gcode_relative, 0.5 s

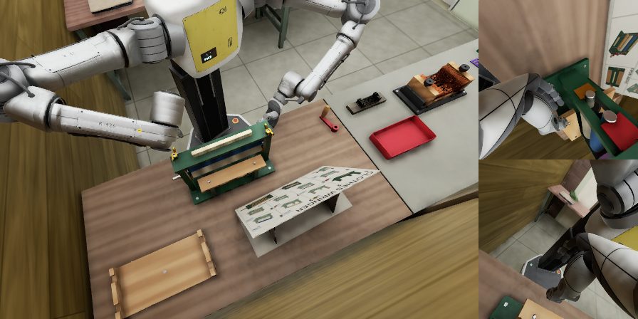R 271 -311 1058, 0 1 -100, -95 31 0, 67, tips 12 9 134, 25 93 135, 6 92 135, -11 93 131. L 416 -58 931, -1 -100 8, -8 8 99, 26, tips 15 -30 134, 25 -72 135, 6 -72 136, -11 -72 131. Base. Camera 775 -413 1687, -36 26 -90, 65 75 -5

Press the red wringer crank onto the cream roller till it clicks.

T1 G91 G1 X0.0 Y0.0 Z0.0 A0.0 B0.0 C0.0 S84.5
T1 M100 (thumb) -2.2 -10.8 1.0
T1 M100 (index) 0.0 12.1 1.0
T1 M100 (middle) 0.0 8.7 1.0
T1 M100 (ring) -1.1 -25.4 -8.9
T2 G91 G1 X-0.6 Y-0.7 Z-0.4 A0.0 B0.0 C0.0 S25.9
